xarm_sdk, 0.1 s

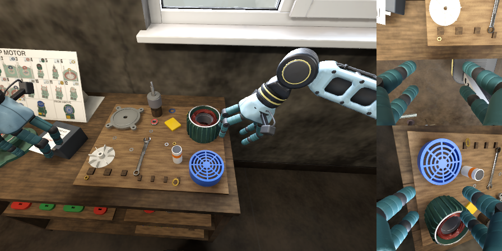R 445 -102 192, 0 38 -93, 0 93 38, 58, tips 19 -37 131, 19 37 131, -19 37 131, -19 -37 131. L 330 382 234, 0 -3 -100, 0 -100 3, 57, tips 19 36 131, 19 -37 131, -19 -37 131, -19 37 131. Base. Head 4 48. Camera 130 7 560, 67 5 -74, 7 -100 0
right.set_servo_cartesian([444.7, -102.4, 191.6, 157.9, -0.2, -179.9])
right.set_gripper_position(441)
right.move_thumb(18.9, -37.3, 131.4)
right.move_index(18.6, 36.9, 131.2)
right.move_middle(-18.6, 36.5, 131.0)
right.move_ring(-18.6, -36.7, 131.0)
left.set_servo_cartesian([330.3, 382.1, 234.0, 178.6, 0.0, 0.0])
left.set_gripper_position(432)
left.move_thumb(18.6, 36.4, 130.7)
left.move_index(18.6, -36.6, 131.0)
left.move_middle(-18.6, -36.6, 131.0)
left.move_ring(-18.6, 36.6, 131.0)
base.move(0.0, 0.0, 0.0)
head.move(4.2, 47.8)

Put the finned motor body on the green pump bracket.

right.set_servo_cartesian([508.4, -90.0, 174.7, 157.9, 0.1, -180.1])
right.set_gripper_position(445)
right.move_thumb(18.9, -37.5, 131.4)
right.move_index(18.6, 37.2, 131.2)
right.move_middle(-18.6, 37.5, 130.9)
right.move_ring(-18.6, -37.0, 131.0)
left.set_servo_cartesian([373.6, 327.7, 221.2, 175.0, -0.2, 0.0])
left.set_gripper_position(435)
left.move_thumb(18.6, 36.6, 130.7)
left.move_index(18.6, -36.9, 131.0)
left.move_middle(-18.6, -36.9, 131.0)
left.move_ring(-18.6, 36.9, 131.0)
base.move(0.0, -0.2, 0.0)
